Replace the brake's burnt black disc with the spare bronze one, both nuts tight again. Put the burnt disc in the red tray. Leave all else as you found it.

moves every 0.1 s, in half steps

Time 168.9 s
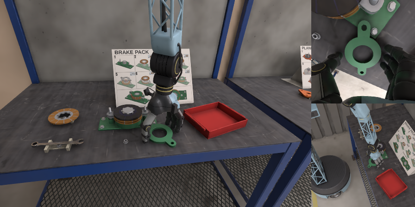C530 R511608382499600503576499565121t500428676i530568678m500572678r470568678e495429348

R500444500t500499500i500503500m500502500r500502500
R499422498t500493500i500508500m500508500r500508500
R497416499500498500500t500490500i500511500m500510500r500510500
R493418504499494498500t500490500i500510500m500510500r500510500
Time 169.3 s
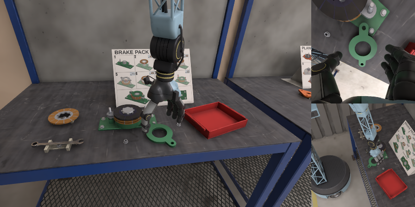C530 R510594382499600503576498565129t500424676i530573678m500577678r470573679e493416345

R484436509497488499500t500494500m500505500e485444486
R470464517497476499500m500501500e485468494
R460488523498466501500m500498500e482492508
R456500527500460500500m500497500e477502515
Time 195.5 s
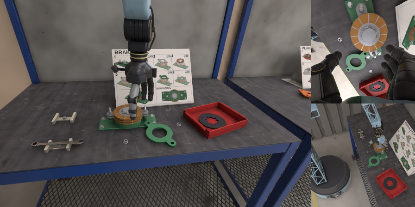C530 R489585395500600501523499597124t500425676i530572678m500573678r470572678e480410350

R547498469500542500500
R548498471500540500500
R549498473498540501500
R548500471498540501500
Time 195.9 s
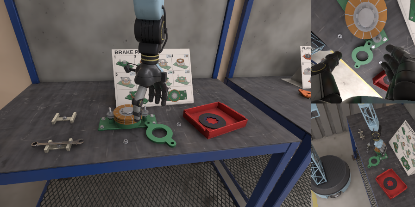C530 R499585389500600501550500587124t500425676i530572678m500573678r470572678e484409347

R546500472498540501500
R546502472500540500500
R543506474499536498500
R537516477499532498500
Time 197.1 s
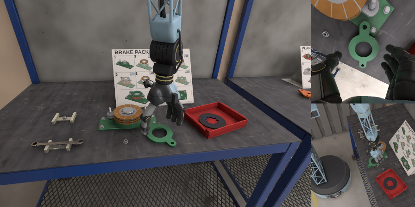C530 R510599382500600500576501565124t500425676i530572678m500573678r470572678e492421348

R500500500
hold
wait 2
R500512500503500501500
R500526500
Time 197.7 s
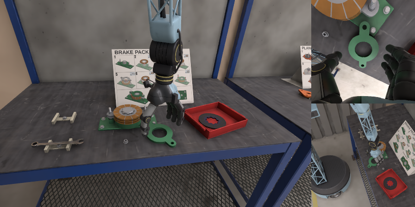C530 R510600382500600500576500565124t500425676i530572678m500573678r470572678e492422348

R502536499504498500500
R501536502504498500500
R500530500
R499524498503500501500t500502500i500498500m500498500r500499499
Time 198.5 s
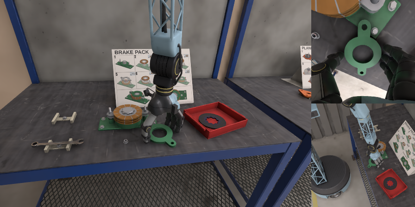C530 R511609382499600503576498566109t500433676i530563678m500565678r470565678e495429348

Rt500507500i500489500m500489500r500488500
Rt500494500i500494500m500500501r500489500
Ri500499500m500501500r500494500
Rt500500501i500499500m500499500r500500501
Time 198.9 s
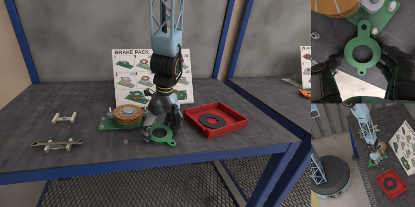C530 R511608382499600503576498565108t500431676i530556678m500562678r470553678e495429348

Rt500513501i500494500m500493500r500496500
Rt500525500i500488500m500488500r500491500
Rt500530498i500484499m500484500r500486499
Ri500484499m500483499
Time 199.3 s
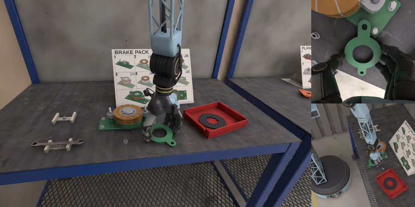C530 R511608382500600503576498565101t500436676i530555678m500560678r470550678e495429348

Rt500531497i500480498m500480499r500487499
R500496500
R500486500i500480499
R500466500m500480499
R501442502
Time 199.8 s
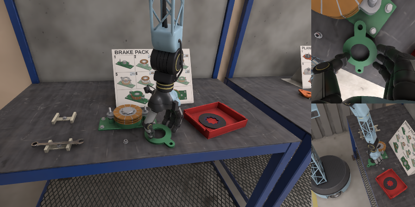C530 R511604382499600503576498565066t500457675i530541677m500546677r470540677e495426347

R498432497t500523496i500490499m500486499r500492499
R501418502t500489502i500510501m500505501r500510501
R497422502498496501500t500481502i500514501m500510501r500513501
R495452503r500512501
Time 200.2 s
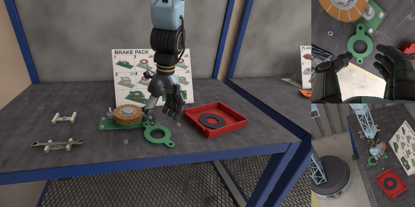C530 R510589382499600504575498567071t500453675i530547678m500548678r470547678e493413344

hold
Rt500496500
hold
hold
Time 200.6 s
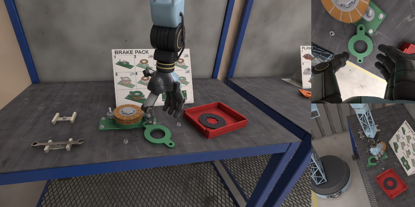C530 R510589382499600503574499567079t500448675i530550678m500550678r470550678e493411343

R496516497t500498500i500502500m500502500r500502500
R494536494497500499500t500495500i500506500m500506500r500506500
R493548492t500491500i500509500m500509500r500509500
R494546494497500499500t500489500i500511500m500511500r500511500
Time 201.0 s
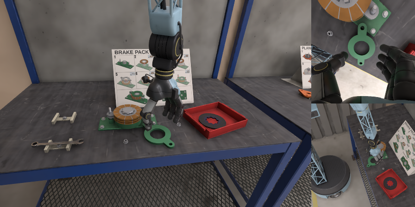C530 R509596381499600501574500567092t500442676i530557678m500557678r470557678e492416346

R493544492497500499500t500488500i500511500m500511500r500511500
R493538492t500488500i500511500m500511500r500511500
R496524497499500498500t500489500i500510500m500510500r500510500
R499508498t500492500
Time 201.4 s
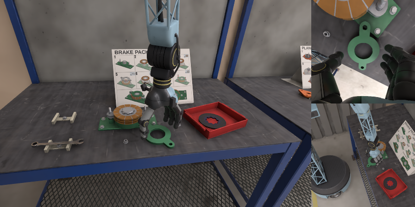C530 R508602380500600500574500567118t500429676i530570678m500570678r470570678e492423348

Rt500495500
hold
hold
hold
hold
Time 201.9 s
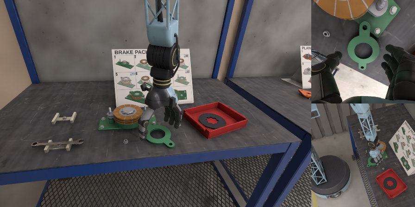C530 R508602380500600500574500567123t500425676i530572678m500572678r470572678e491423349

R502516499503500501500
R503530501506500499500
R502536499
R501526502504500500500t500505500i500499500m500499500r500499500
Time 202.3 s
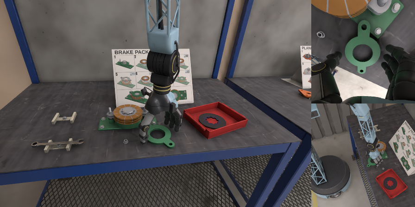C530 R509607380500600503574498567123t500425676i530572678m500572678r470572678e493427349

R499516498t500508500i500495500m500495500r500495500
Rt500511500i500492500m500492500r500492500
Rt500511500i500489500m500490500r500490500
Ri500489500m500489500r500489500
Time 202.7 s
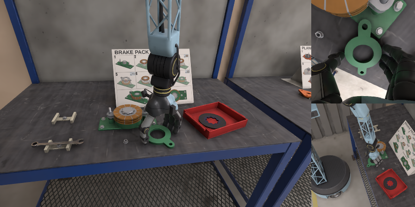C530 R509608380499600503575498567105t500434675i530562678m500563678r470563678e494428348

Rt500507500i500489500m500489500r500488500
Rt500495501i500501500m500500499r500501500
Rt500499501i500502500m500499500r500503500
Rt500504501i500501500m500498500r500504500
Ri500497500m500496500r500498500
Rt500506500
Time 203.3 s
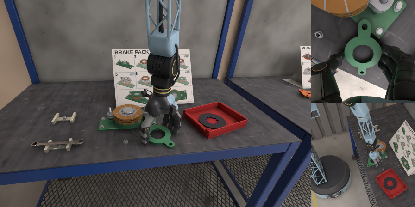C530 R509609380500600503575498567104t500434676i530558678m500561678r470560678e494428349

R498504501t500509500i500493500m500492500r500492500
R498508501t500509500m500491500
R498512501t500509500
R498516501t500510500i500495500m500491500
hold
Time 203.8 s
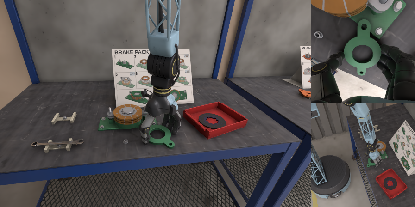C530 R509609380500600503574498567102t500434676i530555678m500560677r470557677e494429349

Rt500512501i500494500r500494501
hold
hold
Rt500519501i500491500m500488501r500491501
Rt500529499i500486499m500483500r500486500
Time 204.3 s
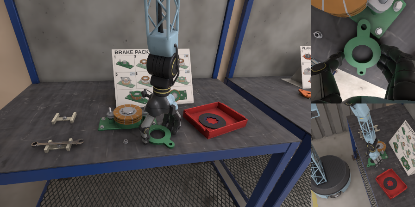C530 R509609380501600503574498567102t500434675i530555678m500559678r470556678e493429349

Rt500532498i500484499m500481500r500484500
Rt500533498i500483499m500480500r500484500
Rt500533498m500480499r500488500
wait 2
R497514499
R497506499
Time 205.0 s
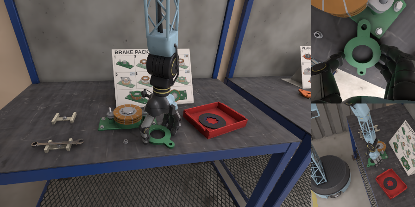C530 R509609380501600503574498567100t500435675i530554678m500559678r470549677e493429349

R497498499
R498488501
R500482500
R500482500
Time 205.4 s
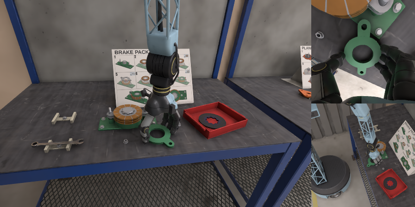C530 R509607380500600503574498567100t500436675i530555678m500559678r470548678e493427349

hold
R498492501
R500492500
hold
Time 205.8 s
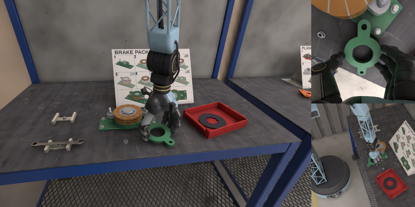C530 R509606381500600504574498567100t500436675i530555678m500559678r470548678e493426348

hold
hold
R500482500
R500466500
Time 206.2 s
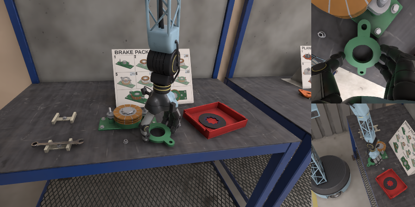C530 R509605380500600503574498567100t500436675i530555678m500559678r470548678e494425348

R500448500
R500440500
R499436498
R500438500
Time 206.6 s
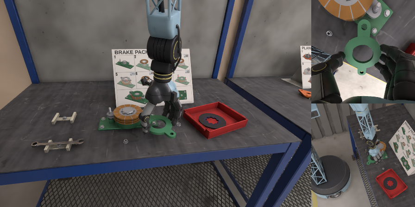C530 R509595380500600504574497567100t500436675i530555678m500559678r470548678e492416345

R497442502498496501500
R492452507498492501500
R478468514498482501500
R464484522499470498500
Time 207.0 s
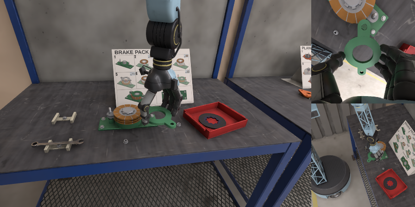C530 R507586382500600503570498571100t500436675i530555678m500559678r470548678e490408343

R457494529499462498500
R457498529499462498500
R458498528497462499500
R458496528497462499500
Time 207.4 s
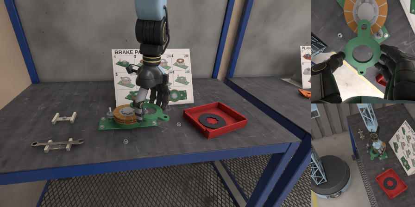C530 R499585387500600502549498587100t500436675i530555678m500559678r470548678e484408347

R458496531499462498500
R457496529499462498500
R457496529499462498500
R457494529499462498500
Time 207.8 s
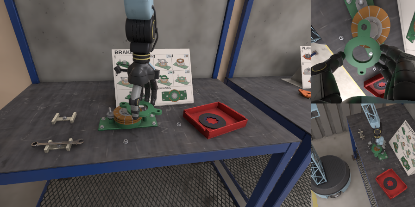C530 R490586393501600501523499597100t500436675i530555678m500559678r470548678e478409350

R458494531499462498500
R457496529499462498500
R457496529499462498500
R457498526499464498500
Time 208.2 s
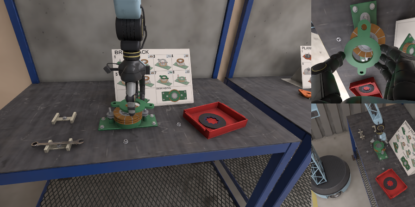C530 R482585400502600500496500600100t500436675i530555678m500559678r470548678e473410353

R467502523499472498500
R480508514500482500500
R491506505500492500500
hold
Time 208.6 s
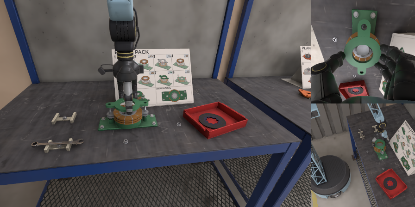C530 R477587403503600500482501598100t500436675i530555678m500559678r470548678e470413355

R498494501500500500500
hold
R500496500
hold
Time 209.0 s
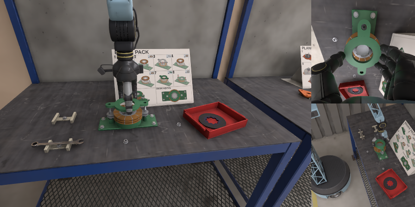C530 R477587403503600500482501598100t500436675i530555678m500559678r470548678e470413355

hold
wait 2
R502496499
R502498499
R502500499
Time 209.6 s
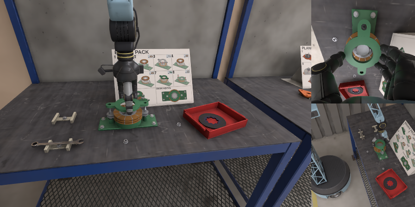C530 R477587403503600500482501598100t500436675i530555678m500559678r470548678e470413355

R500504500
R500506500
R499506498
R499506498
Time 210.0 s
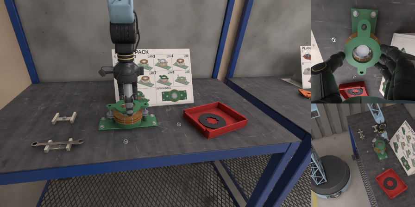C530 R477589403503600500482501598100t500436675i530555678m500559678r470548678e470415356

R499508498
R500508500
R502508499
R502506499
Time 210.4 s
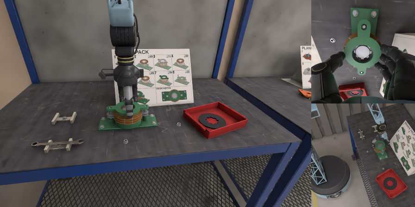C530 R477592403503600500482501598100t500436675i530555678m500559678r470548678e470417357

R499506498
R499506498
R499506498
R501508497e510512501
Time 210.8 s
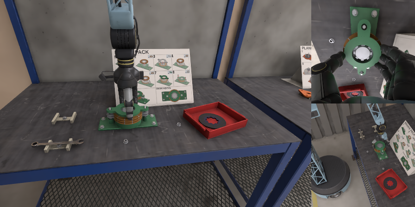C530 R477593403503600500482500598100t500436675i530555678m500559678r470548678e470418357

R499496498e500500500
hold
R500496500
hold
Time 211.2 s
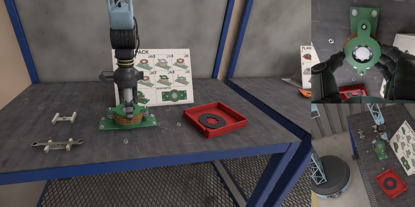C530 R477593403503600500482500598100t500436676i530555678m500559678r470548678e470418357

hold
hold
Rt500527499i500484499m500481500r500491499
R499500498t500511500i500493500m500492500r500496500
Rt500499500i500501500m500501500r500501500
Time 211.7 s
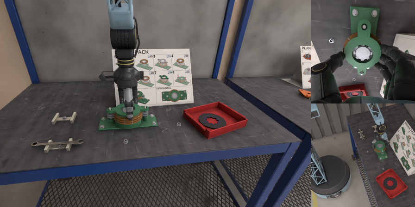C530 R477593403503600500482500598101t500436675i530555678m500560678r470549678e470418357

hold
Ri500501500m500501500r500501500
R502498499t500499500i500501500m500501500r500501500
R502482499t500498500i500502500m500502500r500503500
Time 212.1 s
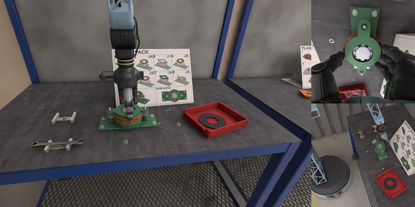C530 R477593403503600500482501598104t500434675i530557678m500562678r470550678e470418357

R507466501t500494500i500507500m500506500r500508500
R525458500t500493500i500510500m500508500r500514500
R546464500t500491500i500511500m500510500r500518500
R564470499t500495500i500508500r500514500
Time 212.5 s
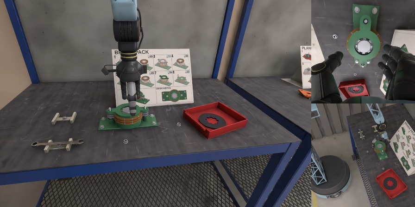C530 R480587403503600500482501598116t500429676i530565679m500568678r470560678e474413354

R569476500m500503500
R559482499t500501500
R543488499m500499500
R523494501
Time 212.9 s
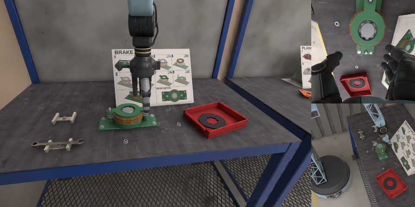C530 R493582403503600500482501598122t500427676i530571679m500573678r470571678e482411349

R509498500t500499500
hold
hold
Rt500499500i500504499m500501500r500504500
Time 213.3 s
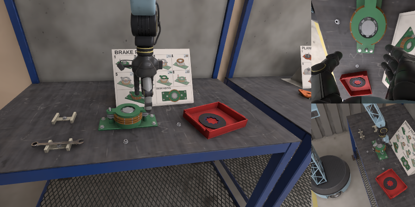C530 R494582403503600500482501598122t500426676i530571679m500572678r470571678e483411349

Rt500494502i500517497m500505501r500512498
Rt500487502i500535491m500512501r500530493
Rt500484500i500543484m500515500r500542485
Rt500491500i500531485m500512499r500539481
